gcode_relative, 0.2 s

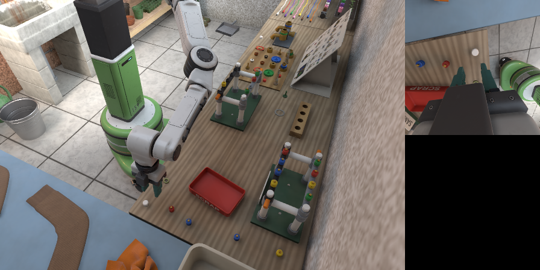R 547 -611 62, -1 -7 -100, -100 0 1, 39. Base. Camera 895 -963 837, -29 61 -74, 90 43 1

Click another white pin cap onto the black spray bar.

G91 G1 X-5.4 Y-17.4 Z-5.2
